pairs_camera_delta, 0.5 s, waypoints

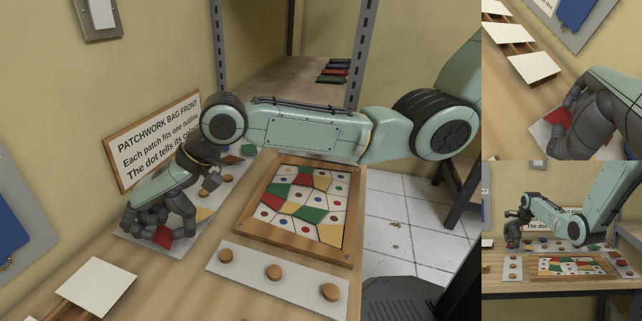R -147 148 493, 2 89 46, -100 2 0, 19, tips 22 29 129, 23 82 130, 8 52 86, -13 48 76. Base. Camera 384, -4 -85 -53

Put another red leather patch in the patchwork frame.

position x=+3 y=-12 z=-7 grip=-15 thumb thumb_x=+0 thumb_y=+7 thumb_z=-2 index index_x=+1 index_y=-8 index_z=-2 middle middle_x=+0 middle_y=+0 middle_z=-7 ring ring_x=+0 ring_y=+1 ring_z=-6 | base forward=+0 left=+0 turn_left=+0.0
